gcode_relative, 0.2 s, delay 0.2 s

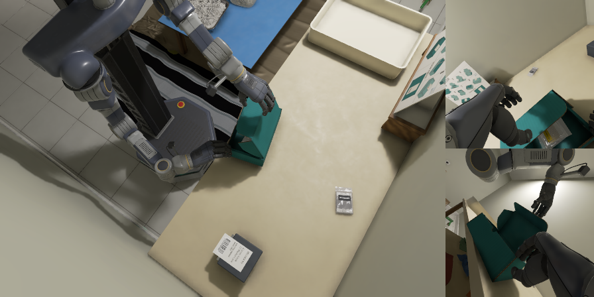R 499 -104 70, 57 55 -61, 23 61 76, 20, tips 15 29 124, 21 64 126, 4 64 125, -13 65 121, -28 67 110. L 546 29 255, 10 1 -99, -99 -9 -10, 61, tips 15 -9 124, 21 -85 125, 4 -85 125, -13 -85 121, -27 -87 109. Base. Camera 795 -418 1194, -26 26 -93, 83 56 -7

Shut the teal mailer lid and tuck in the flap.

T1 G91 G1 X0.0 Y0.0 Z0.0 A0.0 B0.0 C0.0 S5.4
T1 M100 (index) 0.1 -0.9 -0.2
T2 G91 G1 X0.7 Y-0.1 Z-0.8
